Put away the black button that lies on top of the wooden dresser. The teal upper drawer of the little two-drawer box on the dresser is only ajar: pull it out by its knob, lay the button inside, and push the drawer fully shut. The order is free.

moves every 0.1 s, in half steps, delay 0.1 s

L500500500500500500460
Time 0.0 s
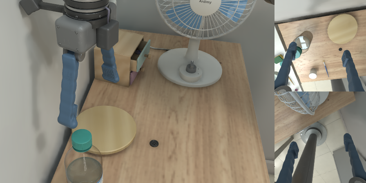C539 R600570446500600500545500590124e673509486 L484593359500600500544500590124e550545408

L504502507504498499460
L509508519508498498460
L517516537518494498500
L526524557526492498500
L535530576536488495460
L542534589542486494460
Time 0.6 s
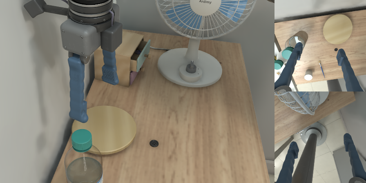C539 R600570446500600500545500590124e673509486 L487596365501600510541491591078e552544409

L544536596546486493461
L544538598548484493500
L544538598548484493500
L544538598548484493500
L546536598548484493500e529494518
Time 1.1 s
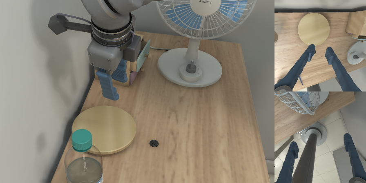C539 R600570446500600500545500590124e673509486 L496603384502592540531461587030e558544413

L546536598548484495500e527480516
L544536598548484495500e522466513
L544536598546486495500e517460510
L544536598546486493500e510460506
L546536598546486493500e507468502
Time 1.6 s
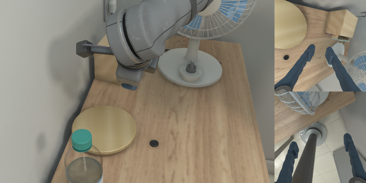C539 R600570446500600500545500590124e673509486 L505611404500573568520434572030e563539416

L546536598546484493500e509492504
L544534596546484493500
L544534596548484493500
L543534595548484493500
L542534591546484493500
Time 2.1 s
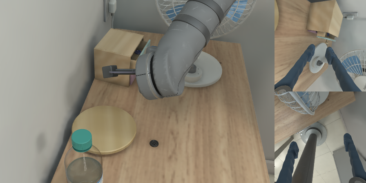C539 R600570446500600500545500590124e673509486 L514618423494548587510413549030e566541417

L539530585542486496500
L533526570536488495500
L525520554528490497500
L516514533518494498500
hold
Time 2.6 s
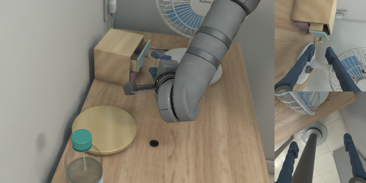C539 R600570446500600500545500590124e673509486 L520623438487525596504403525030e569549418

hold
hold
hold
L495504515
L489508531500502500500
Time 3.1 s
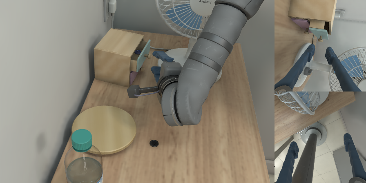C539 R600570446500600500545500590124e673509486 L521624440487522597503403523030e570549418

L485512547500504500500
L481514550
L484512543
L486510534
L491506529
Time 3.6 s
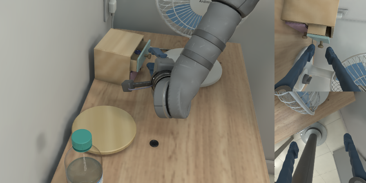C539 R600570446500600500545500590124e673509486 L518627449489522597504403522030e568548418

L492506525
hold
L498502509
hold
hold
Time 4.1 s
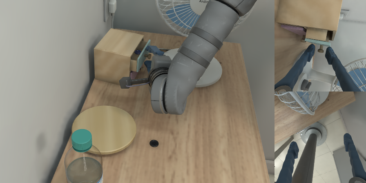C539 R600570446500600500545500590124e673509486 L517627452489522597504403523030e568548418

hold
hold
L500500500500500500470
hold
hold
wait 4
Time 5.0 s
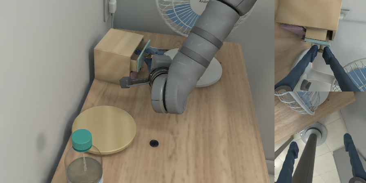C539 R600570446500600500545500590124e673509486 L517627452489522597504403523014e568548418

hold
L500502500497500495500
L500508500494500483500
L505512497492500477500
L517512494492500477500
L536512487493500481500
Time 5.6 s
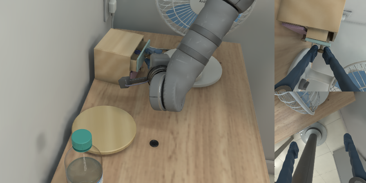C539 R600570446500600500545500590124e673509486 L517627452491525596496403525013e567546418

L555510481494500483500
L564512476494502485500
L566512476493502487500
L555512481
L537510485
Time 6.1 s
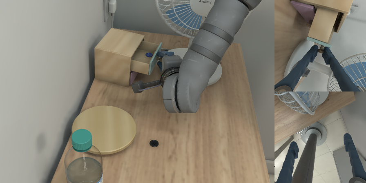C539 R600570446500600500545500590124e673509486 L528628449492527596490404527013e572544420

L520506491499500504500
L509498496505500519500
L505494497506500525500
L500490498505500521500
L500494500
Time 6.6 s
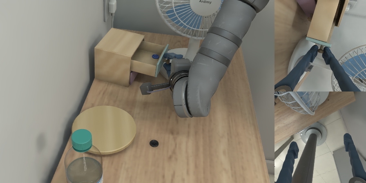C539 R600570446500600500545500590124e673509486 L531627447490525596499403525013e575546421

hold
hold
hold
L500500500500500502520
hold
hold
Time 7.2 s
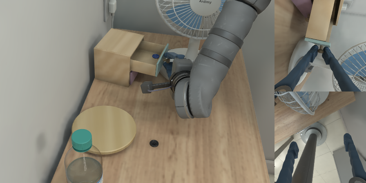C539 R600570446500600500545500590124e673509486 L530627448489524597501403524016e575546421

hold
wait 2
L503500495498500500500
L507498486492502500500
L511498471482502502500
L514500454472502503500
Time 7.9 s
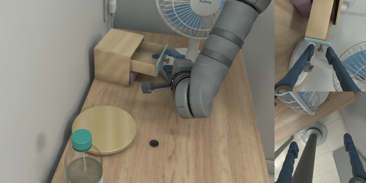C539 R600570446500600500545500590124e673509486 L531627446490526596501403526032e576545421

L510504438462502505500
L500510424456502506500e505448503
L493514417452504505500e494442499
L484518415450504506500e496450499
L479522414448504506500e498452499
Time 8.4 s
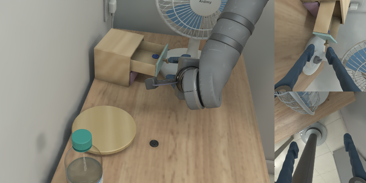C539 R600570446500600500545500590124e673509486 L532628433490550586505414551032e577536422

L478522415448504506500e497452497
L475522413448502506500e494448493
L475520413448502506500e494448493
L475520413448502506500e505462497
L475520413448504506500e508466498
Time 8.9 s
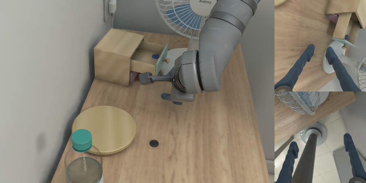C539 R600570446500600500545500590124e673509486 L527633416489576564510437577032e576527421

L475520413448504506500e510472500
L475520413448504506500e505468497
L475520413448502506500e510476498
L475520411448502506500e513488503
L474518416448502506500e511492502
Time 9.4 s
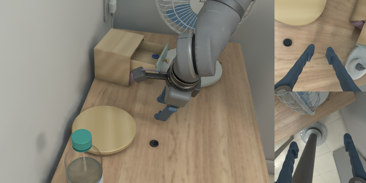C539 R600570446500600500545500590124e673509486 L523637399487593534514468594032e577522420

L476516419452502505500e511498503
L480512433458502506500e512504505
L485510446468502506500
L490506465478502503500
L493504481
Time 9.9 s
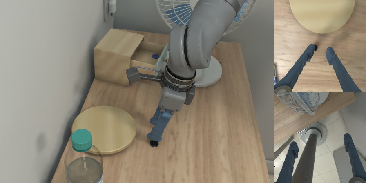C539 R600570446500600500545500590124e673509486 L518640385483598507516496599032e579522421

hold
hold
hold
L498510499
L498520499
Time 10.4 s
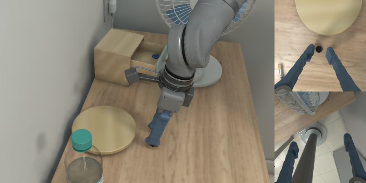C539 R600570446500600500545500590124e673509486 L518640383483598503517500599032e579523421

L497526497
L497524497
L498520499
L498516500
L498514500
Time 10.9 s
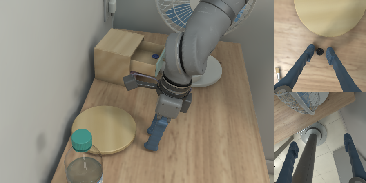C539 R600570446500600500545500590124e673509486 L517645383483599503517500599032e578527421

L500512500
hold
L500504500
hold
L500504500
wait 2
L500504500500500500490
L500504500500500500490
L500504500500500500490
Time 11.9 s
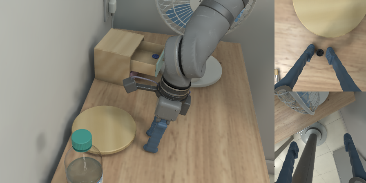C539 R600570446500600500545500590124e673509486 L517646383483599503517500599032e578528421

hold
L500502500500500500490
hold
hold
hold
hold
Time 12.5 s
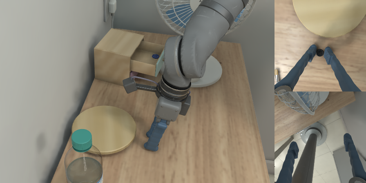C539 R600570446500600500545500590124e673509486 L517646383483599503517500599020e578528421

hold
hold
L500502500500500500504
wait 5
L500488502502504501500
L501472504504510501500
L501454512506516501500e503458495
L501442520506520501500e504444493
L503438536508522500500
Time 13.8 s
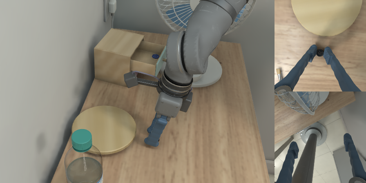C539 R600570446500600500545500590124e673509486 L517639385483598508525497597020e578523421

L506436552510526500500e511422487
L510434578512532499500e514410480
L511432598514536499500e509396471
L509434613516542500500e506400466
L503438625516544500500e507418470
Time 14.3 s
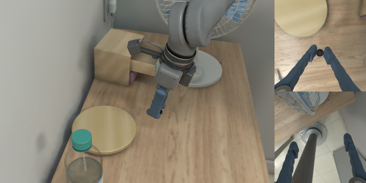C539 R600570446500600500545500590124e673509486 L519627399485597518544490589020e581506417

L498446630516544500500e507444478
L493454633516544500500e503464485
L490462636518544500500e493480489
L487466635518542500500e486490491
L485472627516540500500e483504498
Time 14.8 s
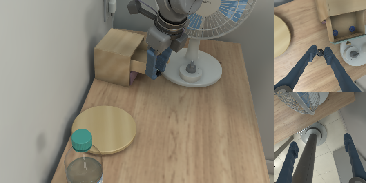C539 R600570446500600500545500590124e673509486 L517618426493594532569481570020e581499414

L486476614515536501500e484514502
L487484592513530501500
L490488568510522500500
L493494541
hold
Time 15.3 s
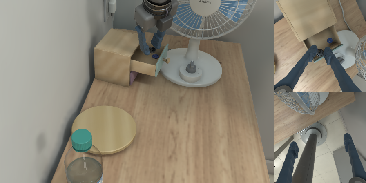C539 R600570446500600500545500590124e673509486 L515615443501592540581476554020e578501414

hold
hold
hold
L498514509
L498530517
L498548525
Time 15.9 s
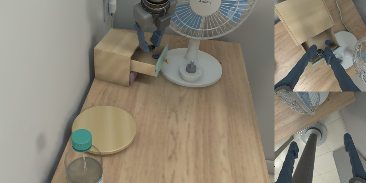C539 R600570446500600500545500590124e673509486 L515616445501591541581476553020e578503414

L498556527
L500554525
L498546519
L499536515
L498528511
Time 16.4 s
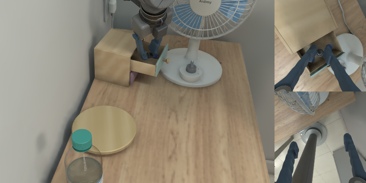C539 R600570446500600500545500590124e673509486 L515626450501591540581476553020e576511417

hold
L501510504
hold
hold
hold
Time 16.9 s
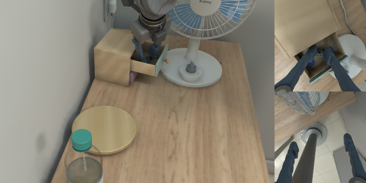C539 R600570446500600500545500590124e673509486 L515629451501591541581476553020e576513418

hold
L500500500500500500510
L500500500500500500506
hold
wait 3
L499490496e497486495
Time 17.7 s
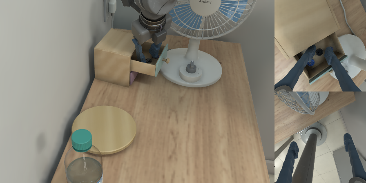C539 R600570446500600500545500590124e673509486 L515629451501591541581476553026e576513418

L500472490
L501450479
L507432468
L516434457502496493500
L528452452508488484500
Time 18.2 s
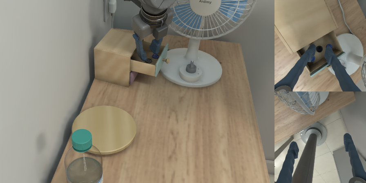C539 R600570446500600500545500590124e673509486 L515621447501591541581476553026e578505415

L539474449512480472500e470454468
L548490450514476466500
L552494451515474461500
L554498450517472461500e454484470
L550506461517472461500e457504482
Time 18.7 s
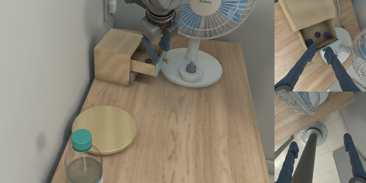C539 R600570446500600500545500590124e673509486 L523616437511586549566457561026e571497409

L547522482517472461500e463530499
L535536510517474461500e465554510
L522542534517474461500e467572516
L511542545516474463500e471576517
L503540549514476466500e475574516
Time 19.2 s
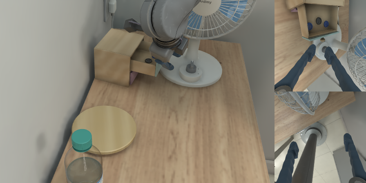C539 R600570446500600500545500590124e673509486 L531622438523574564537433565026e564507410

L500534543512480474500e483564514
L501528537508486484500e493550512
L499524531e503540514
L500522527e512536516
L499518521e514530515
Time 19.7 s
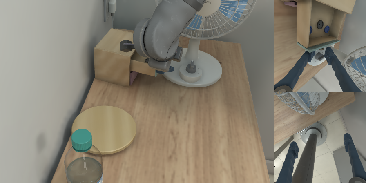C539 R600570446500600500545500590124e673509486 L531628445525567570522426563026e563517413

Le511520510
L499506506500500500500
hold
hold
hold
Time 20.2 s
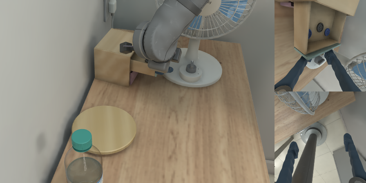C539 R600570446500600500545500590124e673509486 L531629447525567570522426563026e564520415

L500500500500500500474
hold
hold
hold
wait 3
L496504501e503510503
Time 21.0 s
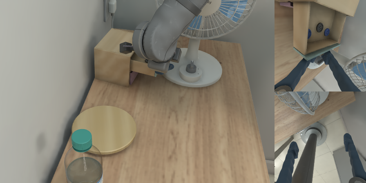C539 R600570446500600500545500590124e673509486 L531629447526567570522426563008e564520414

L490508502e506520507
L469508509e504534507
L450506516e493540504
L433506520e488552503
L427504522e484552500
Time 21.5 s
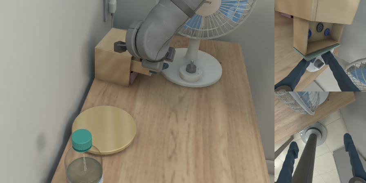C539 R600570446500600500545500590124e673509486 L524630449526567570522426563008e564525415

L437504519
L450506514
L465506508
L475506506
L480506503
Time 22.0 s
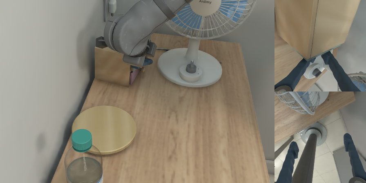C539 R600570446500600500545500590124e673509486 L515629453526567570522426563008e561531414

L484508502e498520500
Le502518501
L492508500
hold
hold
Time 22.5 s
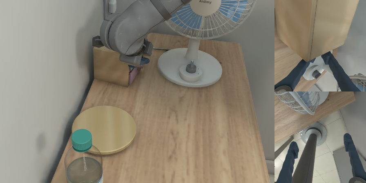C539 R600570446500600500545500590124e673509486 L513629453526567570522426563008e561533415

hold
L498500500500500500500
hold
hold
hold
L500500500
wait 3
L500500500500500500534
hold
hold
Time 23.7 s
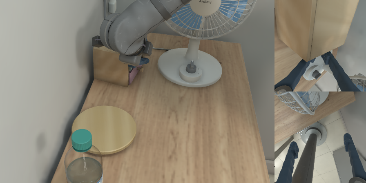C539 R600570446500600500545500590124e673509486 L513629453526567570522426563008e561533415

hold
hold
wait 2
L498496492
L498490482
L496474466
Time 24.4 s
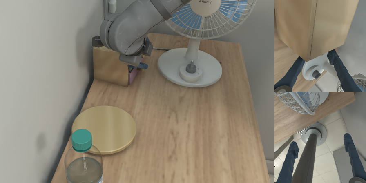C539 R600570446500600500545500590124e673509486 L513629452526567570522426563042e561532414

L495460454
L492442440
L489428431
L488418425
L488418425e478422468
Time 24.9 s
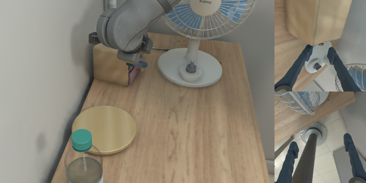C539 R600570446500600500545500590124e673509486 L511619442525567570522426563042e558522412

L490428434
L492444449
L496464466
L498480482
hold
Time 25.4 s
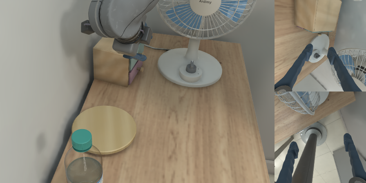C539 R600570446500600500545500590124e673509486 L510607431525567570522426563042e556512407

hold
hold
hold
hold
hold
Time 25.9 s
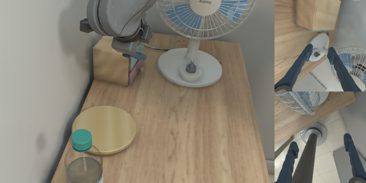C539 R600570446500600500545500590124e673509486 L510606430525567570522426563042e555512407

hold
hold
hold
hold
hold
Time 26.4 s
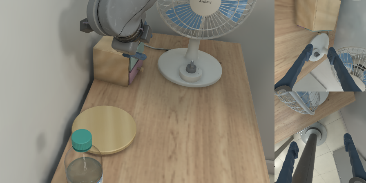C539 R600570446500600500545500590124e673509486 L510606430526567570522426563042e555512407

done
